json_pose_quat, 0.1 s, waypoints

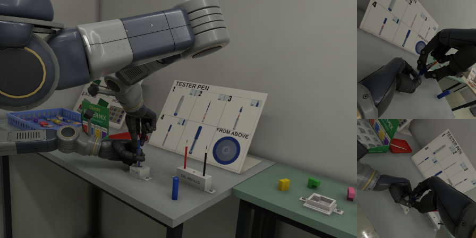R 517 3 969, 7 -6 -100, 90 43 3, 7, tips 15 36 124, 24 59 125, 6 57 125, -10 40 66, -21 39 59. L 522 -11 917, 10 -96 -26, -99 -11 0, 0, tips 19 -44 121, 18 -49 123, 7 -45 62, -10 -43 55, -22 -42 51. Base. Camera -91 -660 1248, 75 63 -22, 65 -75 8
{"right": {"position": [0.517, 0.003, 0.969], "rotation": [0.045, 0.533, 0.845, -0.009], "gripper": 0.007, "thumb": [0.015, 0.036, 0.124], "index": [0.024, 0.059, 0.125], "middle": [0.006, 0.057, 0.125], "ring": [-0.010, 0.040, 0.066], "little": [-0.021, 0.039, 0.059]}, "left": {"position": [0.522, -0.011, 0.917], "rotation": [0.407, 0.591, -0.530, 0.452], "gripper": 0.000, "thumb": [0.019, -0.044, 0.121], "index": [0.018, -0.049, 0.123], "middle": [0.007, -0.045, 0.062], "ring": [-0.010, -0.043, 0.055], "little": [-0.022, -0.042, 0.051]}, "base": [0.000, 0.000, 0.000]}

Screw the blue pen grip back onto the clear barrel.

{"right": {"position": [0.517, 0.006, 0.969], "rotation": [0.044, 0.536, 0.843, -0.008], "gripper": 0.005, "thumb": [0.015, 0.038, 0.124], "middle": [0.006, 0.055, 0.125], "little": [-0.021, 0.039, 0.060]}, "left": {"position": [0.526, 0.002, 0.917], "rotation": [0.402, 0.597, -0.525, 0.455], "thumb": [0.021, -0.072, 0.105], "index": [0.024, -0.022, 0.105], "ring": [-0.010, -0.044, 0.055], "little": [-0.021, -0.041, 0.051]}}
